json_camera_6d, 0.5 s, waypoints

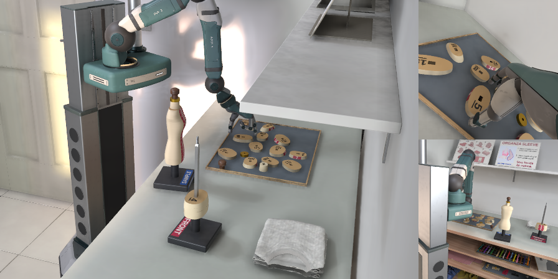R 136 -32 2034, 0 86 52, 98 10 -18, 59, tips 15 -4 124, 15 97 125, 6 43 75. Base. Camera 861, 3 -91 -42
{"arm": {"position": [0.136, -0.032, 2.034], "rotation": [0.204, -0.506, 0.838, 0.979, 0.103, -0.176], "gripper": 0.059, "thumb": [0.015, -0.004, 0.124], "index": [0.015, 0.097, 0.125], "middle": [0.006, 0.043, 0.075]}, "base": [0.000, 0.000, 0.000]}

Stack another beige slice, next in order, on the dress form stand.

{"arm": {"position": [0.138, -0.014, 2.044], "rotation": [0.215, -0.506, 0.835, 0.977, 0.118, -0.179], "gripper": 0.051, "thumb": [0.015, 0.002, 0.124], "index": [0.015, 0.091, 0.125], "middle": [0.006, 0.043, 0.074]}, "base": [0.000, 0.000, 0.000]}
